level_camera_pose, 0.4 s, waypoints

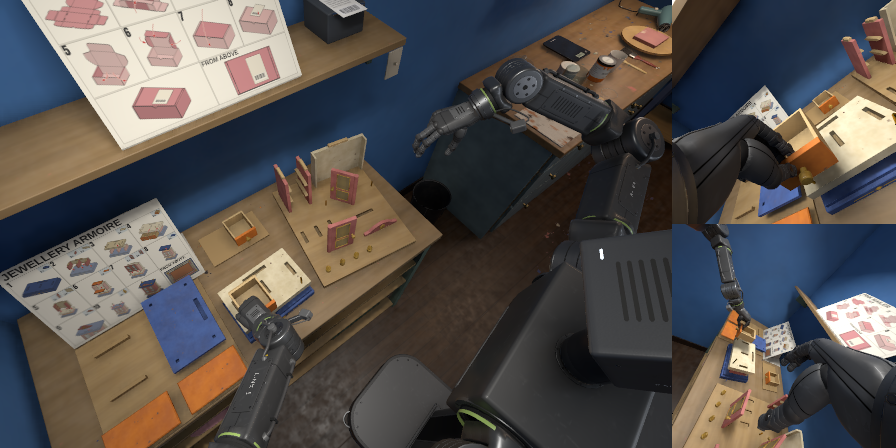R 238 535 528, -21 98 -5, -95 -21 -22, 66, tips 12 0 105, 20 79 105, 6 79 105, -8 34 56, -18 33 50. L -165 824 247, -14 98 16, 70 21 -68, 3, tips 12 -30 104, 21 -44 106, 5 -46 105, -8 -34 50, -17 -32 45. Base. Camera 1069, 3 85 53, 100 -4 0
R559634382479598495405479478066t500500500i500500500m500500500r500500500l500500500 L459706312486598516570521432003t500500500i500500500m500500500r500500500l500500500 B500500500

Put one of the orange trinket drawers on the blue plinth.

R560634382479598495405479477066 L474718297486598514570520431000t506466480i493520489m499517490l500499500
